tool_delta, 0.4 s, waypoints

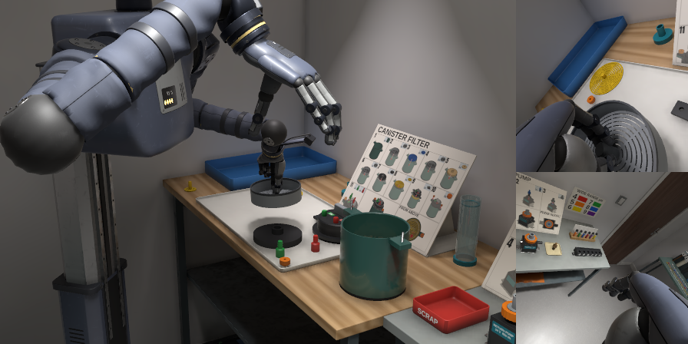R 48 217 865, 0 100 0, 95 0 -31, 96, tips 15 -12 123, 21 106 124, 4 106 125, -13 107 122, -28 104 102. L 49 599 1710, 0 100 1, 3 1 -100, 11, tips 16 -32 124, 24 -55 125, 6 -60 126, -10 -42 56, -22 -42 51. Base. Camera 1578, 0 31 95, 100 1 0

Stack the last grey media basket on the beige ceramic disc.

R500500500 L558601438499499552489t501488496i499504499m500507497r500500500l500500500 B500500500
